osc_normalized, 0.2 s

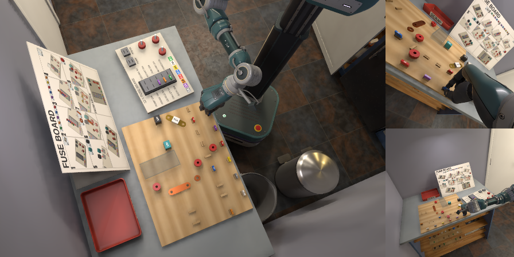R 413 -215 32, 4 -4 -100, 66 -75 6, 0, tips 15 38 124, 17 54 126, 6 44 73, -10 40 65, -21 39 59. Base. Camera 839 -220 1045, -32 -3 -95, -33 94 8

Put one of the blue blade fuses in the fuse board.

[-0.001, -0.001, 0.011, 0.000, 0.000, 0.000, 1.00, 0.000, 0.000, 0.000, 0.000, -0.008, -0.002, 0.000, 0.000, -0.010, 0.000, 0.000, -0.010, 0.000, 0.000, -0.006, 0.000, 0.000, 0.000]
